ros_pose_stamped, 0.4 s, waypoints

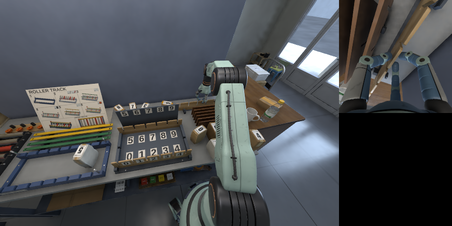R 496 -398 935, -1 1 -100, 93 -36 -1, 18, tips 0 -17 146, 14 8 146, -15 8 146. Base. Head -30 47. Camera 41 170 1528, 58 -34 -74, -51 -86 0
pose: {position: {x: 0.4964, y: -0.3978, z: 0.9349}, orientation: {x: -0.823, y: -0.568, z: 0.003, w: 0.005}}
gripper: {position: 0.0180}
thumb: {thumb_x: 0.0000, thumb_y: -0.0173, thumb_z: 0.1463}
index: {index_x: 0.0145, index_y: 0.0084, index_z: 0.1465}
middle: {middle_x: -0.0147, middle_y: 0.0084, middle_z: 0.1464}
base: {forward: 0.0000, left: 0.0000, turn_left: 0.000}
head: {pan: -0.531, tilt: 0.828}

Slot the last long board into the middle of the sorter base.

pose: {position: {x: 0.4964, y: -0.3975, z: 0.9338}, orientation: {x: -0.823, y: -0.568, z: 0.003, w: 0.005}}
gripper: {position: 0.0127}
thumb: {thumb_x: 0.0000, thumb_y: -0.0133, thumb_z: 0.1463}
index: {index_x: 0.0105, index_y: 0.0064, index_z: 0.1465}
middle: {middle_x: -0.0107, middle_y: 0.0064, middle_z: 0.1464}
base: {forward: 0.0000, left: 0.0002, turn_left: 0.000}
head: {pan: -0.531, tilt: 0.826}
